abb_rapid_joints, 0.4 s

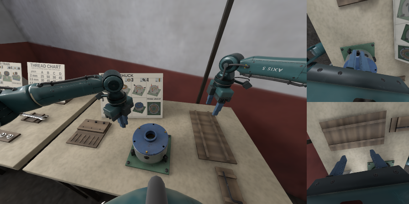R joints 114 46 -116 89 -74 83 -50, 508 -272 201, 0 0 -100, -100 4 0, 71. L joints 90 40 -87 108 91 -93 127, 430 143 162, 0 0 -100, 85 -52 0, 11. Torso joints 429. Base. Camera 116 2 521, 80 2 -60, 2 -100 0
T_ROB_R: MoveAbsJ [114.2,46.3,-115.5,89.1,-73.5,83.0,-49.7], vmax, fine, tool0;
T_ROB_R: g_MoveTo 71.3;
T_ROB_L: MoveAbsJ [90.0,40.1,-87.1,108.1,91.1,-92.7,126.5], vmax, fine, tool0;
T_ROB_L: g_MoveTo 10.8;
Set_torso [429.1];
Set_base [0.0,0.0,0.0];

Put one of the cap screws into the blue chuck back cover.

T_ROB_L: MoveAbsJ [89.3,23.5,-86.6,109.9,90.4,-92.9,147.3], vmax, fine, tool0;
T_ROB_L: g_MoveTo 0.4;
